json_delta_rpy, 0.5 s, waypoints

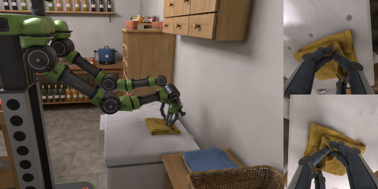R 740 -96 906, -17 10 -98, -86 -49 10, 0, tips 0 -8 146, 12 5 147, -12 3 147. L 740 24 906, -16 -10 -98, 87 -49 -9, 0, tips 0 8 146, 12 -5 148, -12 -3 146. Base. Camera 392 -1189 1484, 14 94 -32, 99 -15 1

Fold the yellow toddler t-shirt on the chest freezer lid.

{"right": {"position": {"x": 0.3, "y": -0.1, "z": -0.3}, "rotation": {"roll": -1.3, "pitch": -1.3, "yaw": 0.6}, "grip": 0.28, "thumb": {"thumb_x": 0.0, "thumb_y": -19.5, "thumb_z": -0.6}, "index": {"index_x": 0.0, "index_y": 20.9, "index_z": -0.9}, "middle": {"middle_x": 0.0, "middle_y": 22.6, "middle_z": -0.2}}, "left": {"position": {"x": 0.1, "y": 0.0, "z": -0.1}, "rotation": {"roll": 1.4, "pitch": -1.2, "yaw": 0.0}, "grip": 0.29, "thumb": {"thumb_x": 0.0, "thumb_y": 18.6, "thumb_z": -0.8}, "index": {"index_x": 0.0, "index_y": -22.0, "index_z": -1.4}, "middle": {"middle_x": 0.0, "middle_y": -22.4, "middle_z": 0.5}}, "base": {"forward": 0.2, "left": 0.0, "turn_left": 0.0}}
